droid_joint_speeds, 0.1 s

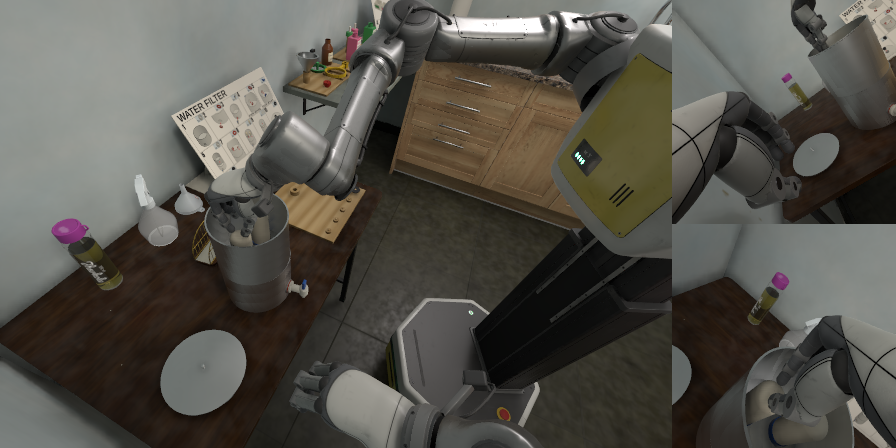R joints 90 19 -93 74 57 -75 101, 772 46 262, 0 -1 -100, 95 -31 1, 4, tips 16 36 134, 17 65 135, 6 47 80, -11 44 72. L joints 21 79 -50 121 10 -23 65, 595 318 223, 34 -16 -93, -84 40 -38, 28, tips 15 -28 134, 25 -73 135, 7 -73 135, -11 -73 131. Torso joints 784. Base. Camera 624 433 710, -6 -68 -73, -100 0 9

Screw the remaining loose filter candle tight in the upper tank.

[-0.11, 0.43, 0.01, 0.25, 0.13, 1.37, -1.97, 0.97, 0.000, 0.000, 0.000, 0.000, 0.000, 0.000, 0.000, 0.000, 0.000, 0.000, 0.000, 0.000, -0.01, 0.00, 0.01, -0.01, 0.00, 0.01, 0.00, 0.72, 0.000, 0.000, 0.000, 0.000, 0.000, 0.000, 0.000, 0.000, 0.000, 0.000, 0.000, 0.000, 0.002, 0.000, 0.000, 0.00]
